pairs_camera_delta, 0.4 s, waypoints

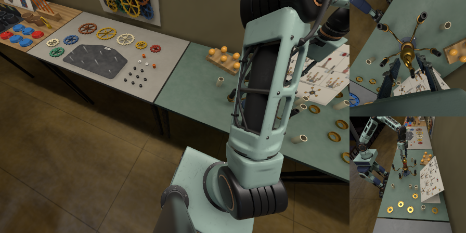R 473 -173 560, 0 43 90, -55 -75 36, 54. Base. Camera 682, 0 -44 -90

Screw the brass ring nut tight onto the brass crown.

position x=+1 y=+0 z=+0 rotation rx=+0.0 ry=-15.5 rz=-31.7 | base forward=+0 left=+0 turn_left=+0.0
